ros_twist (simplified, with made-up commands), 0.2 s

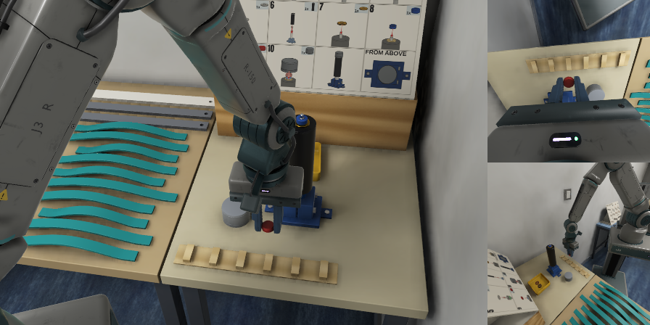R 289 -387 109, 0 -1 -100, 41 91 -1, 21. Base. Camera -243 -248 762, 72 -14 -68, -24 -97 -5

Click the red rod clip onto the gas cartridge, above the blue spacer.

twist: {linear: {x: 0.065, y: -0.054, z: 0.231}, angular: {x: 0.00, y: 0.00, z: 0.00}}
gripper: {position: 0.000}
cmd_vel: {linear: {x: 0.000, y: 0.000}, angular: {z: 0.00}}
